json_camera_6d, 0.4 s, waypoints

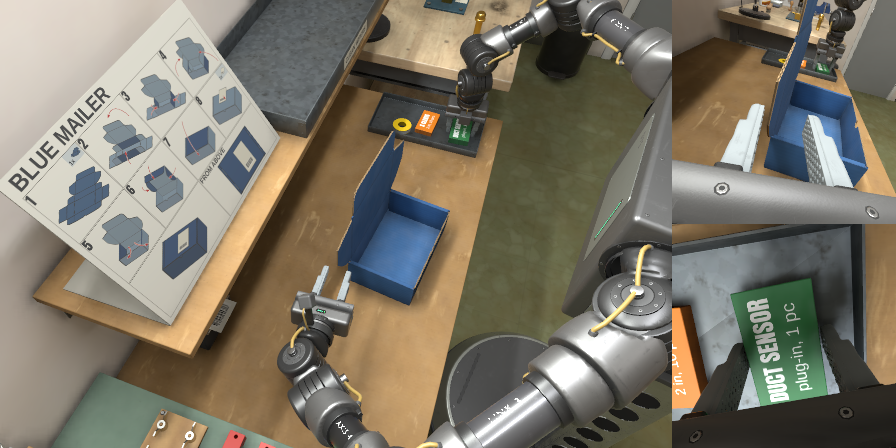R 374 -283 1518, 4 45 89, 97 21 -15, 62. L 0 104 1022, 27 -68 68, 96 22 -16, 35. Base. Camera 1073, 0 -59 -80
{"right": {"position": [0.374, -0.283, 1.518], "rotation": [0.254, -0.868, 0.426, 0.966, 0.207, -0.153], "gripper": 0.062}, "left": {"position": [0.000, 0.104, 1.022], "rotation": [0.040, -0.698, -0.715, 0.962, 0.220, -0.161], "gripper": 0.035}, "base": [0.000, 0.000, 0.000]}

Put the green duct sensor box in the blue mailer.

{"right": {"position": [0.374, -0.282, 1.518], "rotation": [0.255, -0.869, 0.425, 0.966, 0.209, -0.152], "gripper": 0.054}, "left": {"position": [0.000, 0.105, 1.022], "rotation": [0.040, -0.698, -0.715, 0.962, 0.220, -0.161], "gripper": 0.035}, "base": [0.000, 0.000, 0.000]}
